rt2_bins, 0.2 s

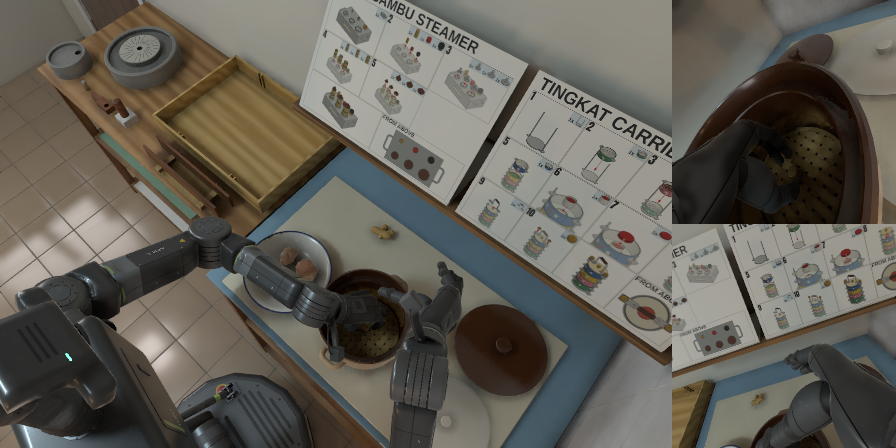R 546 -146 381, 16 78 -61, 96 -27 -10, 96, tips 15 -12 123, 21 106 124, 4 106 125, -13 107 122, -28 104 102. L 492 -83 62, 0 0 -100, -92 39 0, 30, tips 15 -24 125, 24 -69 125, 7 -70 126, -10 -40 66, -22 -39 60. Base. Camera 271 -315 1140, 28 40 -87, 78 -62 -4

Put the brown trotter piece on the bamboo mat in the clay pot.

0 128 128 128 128 128 128 0 128 128 128 128 128 128 128 128 128 128 128 128 128 128 128 128 136 155 122 128 141 174 128 128 128 128 128 128 128 128 128 128 128 128 128 128 128 128 128 128
